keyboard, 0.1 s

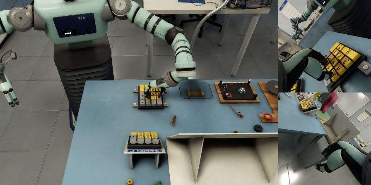R -485 645 579, 3 100 -3, 52 -4 -85, 32, tips 13 17 105, 18 62 105, 3 62 106. L 64 729 675, -9 100 0, 100 9 -4, 32, tips 13 -17 104, 17 -61 105, 3 -62 105. Base. Camera 1575, 0 72 69, 100 0 0

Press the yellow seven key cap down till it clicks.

L> f1 x1
